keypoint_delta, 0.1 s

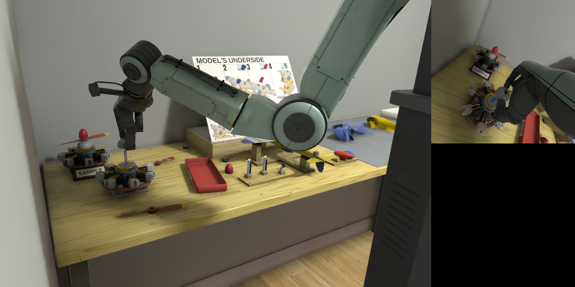R -227 275 804, -3 100 3, -40 -5 91, 20, tips 22 29 129, 23 82 130, 8 54 76, -14 51 67. Camera 1196, 1 31 95, 100 -2 0

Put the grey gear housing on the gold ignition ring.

R499506500494500513506501485t501509497i501492497m500499501r500499500
